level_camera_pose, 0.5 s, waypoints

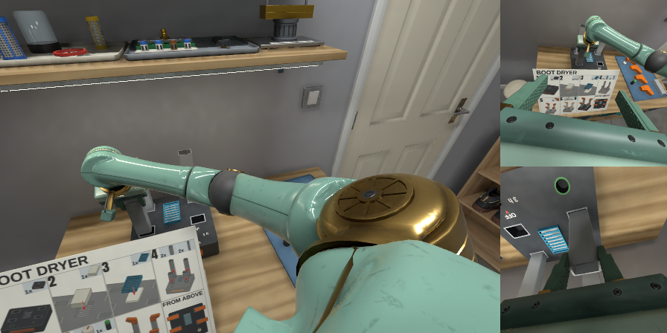R -345 490 483, -12 92 36, -95 0 -32, 43. L -333 197 74, -2 57 82, 100 -3 4, 110. Base. Head -58 36. Camera 703, 0 59 81, 100 0 0
R414623371488592536405500468043 L417549268498557582600497504110 B500500500 E500500

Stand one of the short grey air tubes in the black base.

R414624372489592537405501468033
